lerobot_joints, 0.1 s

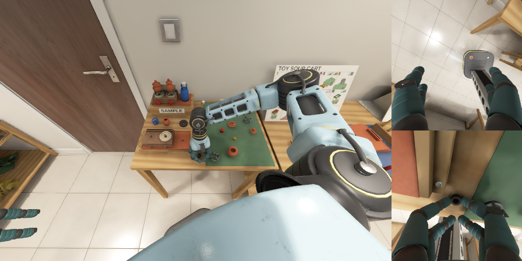R joints 87 52 -115 113 -88 69 -18, 349 -185 17, -24 7 -97, -23 -97 -1, 16, tips 19 -17 130, 19 15 130, -19 10 128, -19 -10 128. L joints 143 98 -118 139 -76 111 -45, 292 331 258, 0 0 -100, 0 -100 0, 112, tips 19 66 131, 19 -66 131, -19 -66 131, -19 66 131. Torso joints 699. Base. Head -28 53. Camera 118 -34 589, 53 -29 -80, -47 -88 0
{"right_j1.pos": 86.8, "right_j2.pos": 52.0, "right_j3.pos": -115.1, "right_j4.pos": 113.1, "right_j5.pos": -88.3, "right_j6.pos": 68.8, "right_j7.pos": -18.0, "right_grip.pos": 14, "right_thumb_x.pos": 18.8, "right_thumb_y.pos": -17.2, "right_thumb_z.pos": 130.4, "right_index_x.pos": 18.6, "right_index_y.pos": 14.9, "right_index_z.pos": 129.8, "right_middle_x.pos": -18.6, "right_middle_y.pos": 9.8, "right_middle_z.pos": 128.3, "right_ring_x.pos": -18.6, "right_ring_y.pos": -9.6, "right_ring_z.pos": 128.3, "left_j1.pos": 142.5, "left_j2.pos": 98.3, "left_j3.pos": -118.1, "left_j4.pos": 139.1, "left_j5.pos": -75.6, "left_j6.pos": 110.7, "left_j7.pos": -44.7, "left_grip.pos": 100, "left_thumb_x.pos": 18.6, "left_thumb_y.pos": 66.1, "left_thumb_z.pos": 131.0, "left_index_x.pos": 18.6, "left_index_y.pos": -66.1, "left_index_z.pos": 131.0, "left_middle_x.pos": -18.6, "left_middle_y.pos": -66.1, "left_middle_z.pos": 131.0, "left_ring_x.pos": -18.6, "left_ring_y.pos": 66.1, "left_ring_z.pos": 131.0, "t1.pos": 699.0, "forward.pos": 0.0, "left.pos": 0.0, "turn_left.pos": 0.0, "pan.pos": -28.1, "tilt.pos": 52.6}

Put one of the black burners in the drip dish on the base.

{"right_j1.pos": 88.4, "right_j2.pos": 52.7, "right_j3.pos": -114.5, "right_j4.pos": 114.5, "right_j5.pos": -87.0, "right_j6.pos": 70.7, "right_j7.pos": -16.7, "right_grip.pos": 1, "right_thumb_x.pos": 18.8, "right_thumb_y.pos": -12.8, "right_thumb_z.pos": 129.4, "right_index_x.pos": 18.6, "right_index_y.pos": 8.9, "right_index_z.pos": 128.0, "right_middle_x.pos": -18.6, "right_middle_y.pos": 9.7, "right_middle_z.pos": 128.2, "right_ring_x.pos": -18.6, "right_ring_y.pos": -9.0, "right_ring_z.pos": 128.2, "left_j1.pos": 142.5, "left_j2.pos": 98.3, "left_j3.pos": -118.1, "left_j4.pos": 139.1, "left_j5.pos": -75.7, "left_j6.pos": 110.6, "left_j7.pos": -44.7, "left_grip.pos": 100, "left_thumb_x.pos": 18.6, "left_thumb_y.pos": 66.1, "left_thumb_z.pos": 131.0, "left_index_x.pos": 18.6, "left_index_y.pos": -66.1, "left_index_z.pos": 131.0, "left_middle_x.pos": -18.6, "left_middle_y.pos": -66.1, "left_middle_z.pos": 131.0, "left_ring_x.pos": -18.6, "left_ring_y.pos": 66.1, "left_ring_z.pos": 131.0, "t1.pos": 699.5, "forward.pos": 0.0, "left.pos": 0.0, "turn_left.pos": 0.0, "pan.pos": -28.1, "tilt.pos": 52.6}
